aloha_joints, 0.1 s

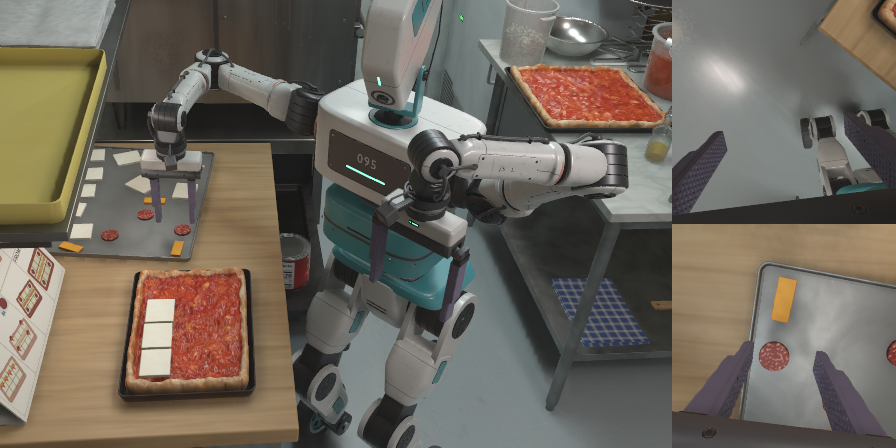R joints 107 94 -102 126 92 -94 -8, 315 -404 60, 0 1 -100, 66 -75 0, 65. L joints -25 135 49 94 132 -99 36, 406 287 303, 0 0 -100, 0 -100 0, 128. Torso joints 325. Base. Camera 1241 739 1114, -65 -48 -59, -63 77 7
[-0.438, 2.361, 0.850, 1.643, 2.297, -1.723, 0.632, 1.00, 1.867, 1.633, -1.788, 2.201, 1.608, -1.637, -0.146, 0.51, 0.325, 0.000, 0.000, 0.000]

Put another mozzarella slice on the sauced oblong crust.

[-0.437, 2.361, 0.850, 1.645, 2.296, -1.723, 0.633, 1.00, 1.849, 1.815, -1.762, 2.243, 1.567, -1.671, -0.266, 0.51, 0.325, 0.000, 0.000, 0.000]
